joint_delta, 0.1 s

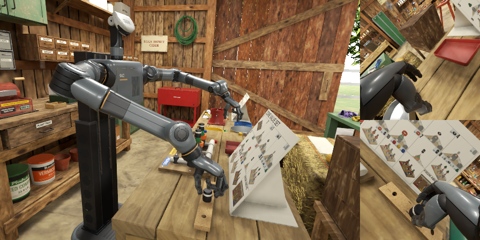R joints 63 75 -85 93 73 -29 25, 658 -325 48, 0 0 -100, 95 32 0, 34, tips 17 21 124, 26 72 125, 6 72 124, -13 40 66. L joints 33 87 -42 103 75 -45 20, 610 414 129, -1 1 -100, -99 17 1, 70, tips 17 -3 124, 27 -90 125, 6 -90 125, -13 -40 67. Torso joints 670. Base. Camera 784 -913 431, -36 90 -25, 92 38 4

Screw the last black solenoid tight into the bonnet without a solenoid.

R495497499499491505506491t500505500i499494500m500496500r500500500 L500500500500500500500501t500500500i500500500m500499500r500500500 B500500500
